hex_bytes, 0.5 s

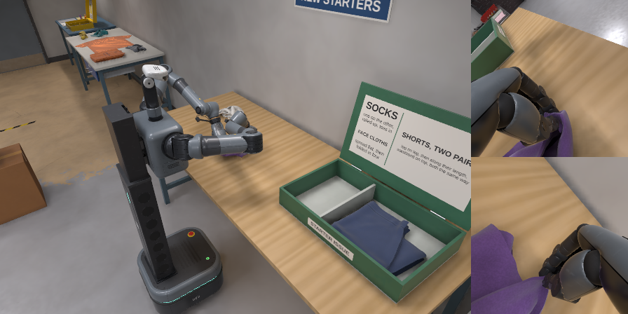R 13 1011 1645, -3 100 -4, 60 5 80, 0, tips 15 45 121, 24 52 124, 6 58 125, -13 50 121. L -154 988 1563, 0 100 1, -43 -1 90, 0, tips 18 -44 122, 25 -59 126, 6 -55 124, -13 -50 121. Base. Camera 1076, -3 56 83, 100 6 0

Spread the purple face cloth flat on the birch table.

7407BA7487A27FE801FFF8008008008007F17F78008008008017F2800800800800800800800FFF800800800800800800800800800800800800800800800
